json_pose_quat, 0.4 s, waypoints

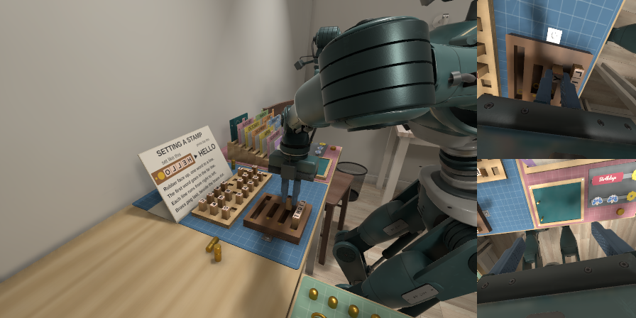R 331 -118 231, 0 0 -100, 0 -100 0, 110. L 354 201 52, 0 0 -100, -100 10 0, 15. Base. Camera 281 717 387, 35 -84 -40, -92 -38 -1
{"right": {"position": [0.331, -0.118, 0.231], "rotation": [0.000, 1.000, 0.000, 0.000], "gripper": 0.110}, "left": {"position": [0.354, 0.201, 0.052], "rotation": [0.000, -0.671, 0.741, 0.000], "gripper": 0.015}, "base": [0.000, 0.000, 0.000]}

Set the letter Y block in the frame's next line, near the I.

{"left": {"position": [0.354, 0.200, 0.043], "rotation": [0.000, -0.671, 0.741, -0.001], "gripper": 0.000}}
